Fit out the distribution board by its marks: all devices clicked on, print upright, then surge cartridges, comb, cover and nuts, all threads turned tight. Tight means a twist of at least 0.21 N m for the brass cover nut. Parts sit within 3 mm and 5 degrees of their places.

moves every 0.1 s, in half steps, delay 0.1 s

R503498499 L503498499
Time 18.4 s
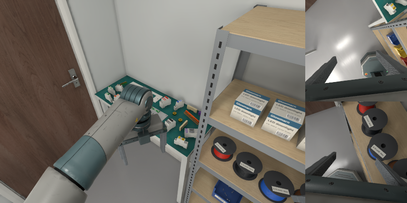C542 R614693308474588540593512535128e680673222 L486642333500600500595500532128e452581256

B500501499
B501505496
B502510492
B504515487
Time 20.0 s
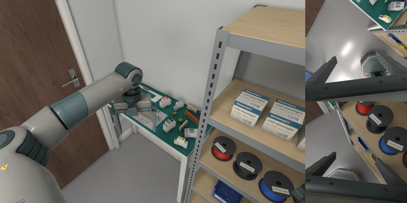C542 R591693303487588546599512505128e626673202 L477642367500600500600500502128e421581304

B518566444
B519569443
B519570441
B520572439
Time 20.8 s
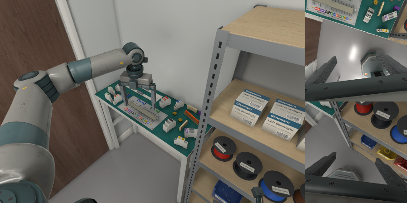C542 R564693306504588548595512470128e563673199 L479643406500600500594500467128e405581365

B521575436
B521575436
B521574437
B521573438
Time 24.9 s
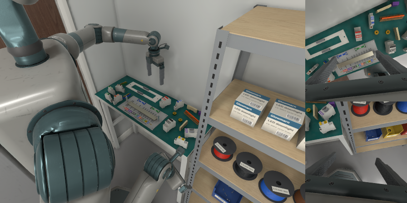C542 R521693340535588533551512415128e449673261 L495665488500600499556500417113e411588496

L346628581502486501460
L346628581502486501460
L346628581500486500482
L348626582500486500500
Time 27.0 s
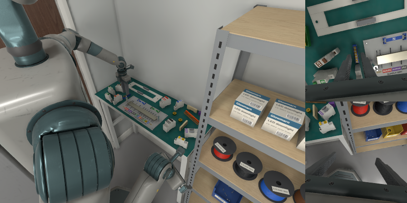C542 R521693340535588533551512415128e449673261 L438714519500600500570500428030e379592492

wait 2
L498512499
L498526499
L498538499
L500540500
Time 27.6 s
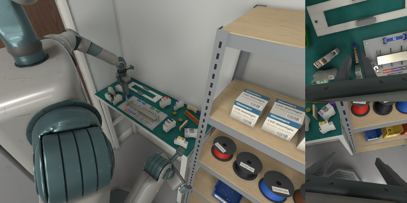C542 R521693340535588533551512415128e449673261 L438715519500600500570500428030e379592492

L498532499
L499522497
L499512497
hold
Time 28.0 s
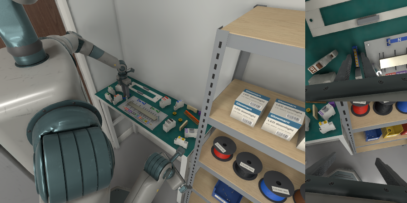C542 R521693340535588533551512415128e449673261 L438721519500600500570500428030e382596491

hold
L501498498500500500470
hold
hold
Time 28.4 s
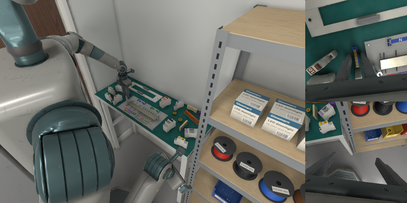C542 R521693340535588533551512415128e449673261 L438722519500600500570500428019e382597491

hold
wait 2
L499484497
L499468497500498500500
L504436495500490500500
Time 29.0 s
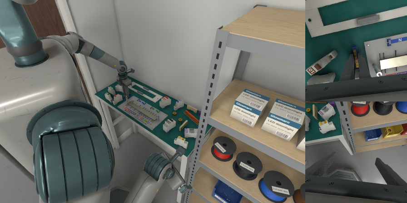C542 R521693340535588533551512415128e449673261 L438722519500600500570500428013e382596491

L512410490500480500500
L527396480500458500500
L541400470500434500500
L557424461500412500500
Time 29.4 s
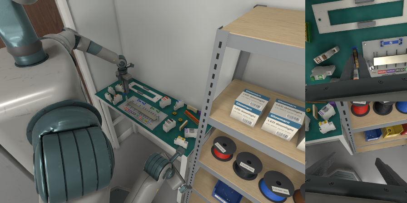C542 R521693340535588533551512415128e449673261 L441707517500600500582500442013e377589492

L568452455500396500500
L574480451500388500500
L576500449500384500500
L576524449500382500500e560536505
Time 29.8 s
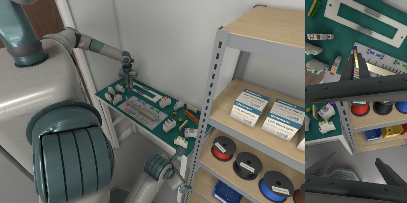C542 R521693340535588533551512415128e449673261 L452702510500600500600500496013e381591493

L575544449500382500500
L571560452501388498500
L565566456501398498500
L551558466501418498500
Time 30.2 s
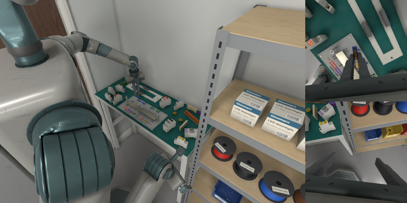C542 R521693340535588533551512415128e449673261 L464710503500600500584500554013e392598493

L538542473501440498500
L521524484
hold
L504502495500494500500
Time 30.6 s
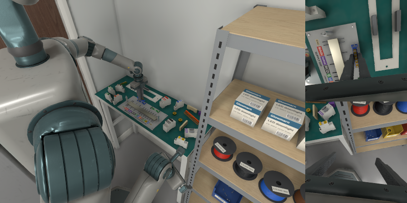C542 R521693340535588533551512415128e449673261 L469716500500600500567500574013e396603492

hold
hold
hold
L497502497
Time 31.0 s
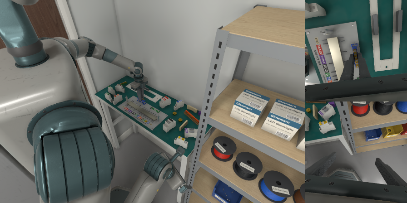C542 R521693340535588533551512415128e449673261 L469716500500600500567500574013e397604492

L496508499502500501500
L496514499
L497518497
L499518497
L499518497
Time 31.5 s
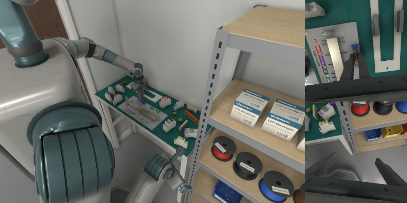C542 R521693340535588533551512415128e449673261 L468719500500600500567500574013e398605491

L499518497
L499522497
L499522497
L499526497
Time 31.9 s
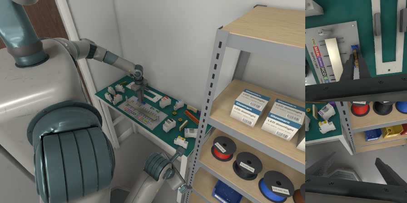C542 R521693340535588533551512415128e449673261 L468721500500600500567500575013e398606491

L499528497
L498524499
L498514499
L498504499
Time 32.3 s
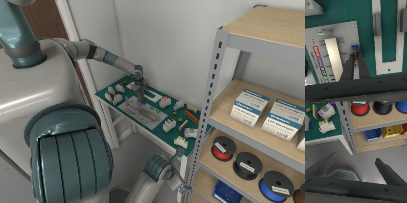C542 R521693340535588533551512415128e449673261 L468721500500600500567500575013e399607491

L498500499
L499496497
hold
L499494497
